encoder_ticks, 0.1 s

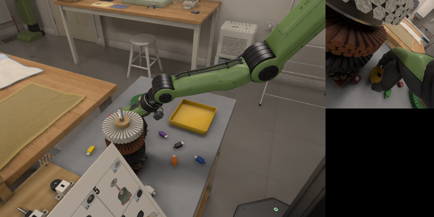R joints 22 13 59 -44 20, 600 -307 33, 2 -1 -100, 94 -35 2, 47, tips 15 11 125, 24 73 125, 6 74 126, -10 42 56. Torso joints 852. Camera 604 251 594, -15 -76 -63, -98 21 -1
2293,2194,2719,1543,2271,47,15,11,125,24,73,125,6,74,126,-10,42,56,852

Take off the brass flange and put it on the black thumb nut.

2296,2192,2704,1557,2271,33,15,24,124,23,66,124,6,68,124,-10,42,56,852
